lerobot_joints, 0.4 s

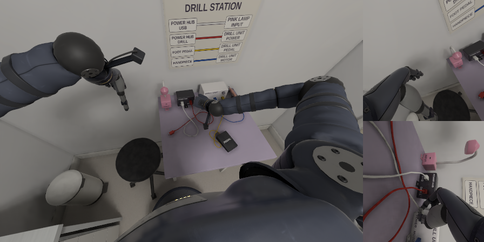R joints 77 63 -114 111 0 -49 43, 556 -335 56, 46 -54 -71, 76 65 0, 1, tips 15 35 124, 16 59 125, 6 44 66, -10 41 59, -21 40 53. L joints 93 29 -77 115 61 -98 81, 503 49 305, 0 0 -100, -100 0 0, 96, tips 15 12 123, 21 -106 124, 4 -106 125, -13 -107 122, -28 -104 102. Torso joints 733. Camera 117 -27 614, 54 -21 -81, -36 -93 0
{"right_j1.pos": 76.6, "right_j2.pos": 63.3, "right_j3.pos": -113.8, "right_j4.pos": 111.4, "right_j5.pos": 0.0, "right_j6.pos": -48.5, "right_j7.pos": 42.9, "right_grip.pos": 1, "right_thumb_x.pos": 15.4, "right_thumb_y.pos": 35.4, "right_thumb_z.pos": 124.0, "right_index_x.pos": 15.7, "right_index_y.pos": 58.5, "right_index_z.pos": 125.3, "right_middle_x.pos": 6.4, "right_middle_y.pos": 43.7, "right_middle_z.pos": 65.8, "right_ring_x.pos": -9.7, "right_ring_y.pos": 40.7, "right_ring_z.pos": 58.9, "right_little_x.pos": -21.5, "right_little_y.pos": 40.4, "right_little_z.pos": 53.3, "left_j1.pos": 93.0, "left_j2.pos": 28.6, "left_j3.pos": -76.9, "left_j4.pos": 115.4, "left_j5.pos": 61.3, "left_j6.pos": -98.3, "left_j7.pos": 81.2, "left_grip.pos": 100, "left_thumb_x.pos": 15.1, "left_thumb_y.pos": 12.0, "left_thumb_z.pos": 123.1, "left_index_x.pos": 21.1, "left_index_y.pos": -105.7, "left_index_z.pos": 124.2, "left_middle_x.pos": 4.0, "left_middle_y.pos": -106.2, "left_middle_z.pos": 125.3, "left_ring_x.pos": -12.5, "left_ring_y.pos": -106.9, "left_ring_z.pos": 121.6, "left_little_x.pos": -28.1, "left_little_y.pos": -104.4, "left_little_z.pos": 102.2, "t1.pos": 732.9}

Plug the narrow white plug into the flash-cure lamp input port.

{"right_j1.pos": 79.9, "right_j2.pos": 57.4, "right_j3.pos": -115.0, "right_j4.pos": 115.0, "right_j5.pos": 1.6, "right_j6.pos": -44.5, "right_j7.pos": 36.2, "right_grip.pos": 0, "right_thumb_x.pos": 16.2, "right_thumb_y.pos": 41.7, "right_thumb_z.pos": 122.1, "right_index_x.pos": 16.5, "right_index_y.pos": 52.4, "right_index_z.pos": 123.4, "right_middle_x.pos": 6.4, "right_middle_y.pos": 44.7, "right_middle_z.pos": 65.0, "right_ring_x.pos": -9.7, "right_ring_y.pos": 42.0, "right_ring_z.pos": 57.7, "right_little_x.pos": -21.3, "right_little_y.pos": 41.0, "right_little_z.pos": 52.3, "left_j1.pos": 92.9, "left_j2.pos": 28.6, "left_j3.pos": -76.9, "left_j4.pos": 115.4, "left_j5.pos": 61.3, "left_j6.pos": -98.3, "left_j7.pos": 81.2, "left_grip.pos": 100, "left_thumb_x.pos": 15.1, "left_thumb_y.pos": 12.0, "left_thumb_z.pos": 123.1, "left_index_x.pos": 21.1, "left_index_y.pos": -105.7, "left_index_z.pos": 124.2, "left_middle_x.pos": 4.0, "left_middle_y.pos": -106.2, "left_middle_z.pos": 125.3, "left_ring_x.pos": -12.5, "left_ring_y.pos": -106.9, "left_ring_z.pos": 121.6, "left_little_x.pos": -28.1, "left_little_y.pos": -104.4, "left_little_z.pos": 102.2, "t1.pos": 733.4}
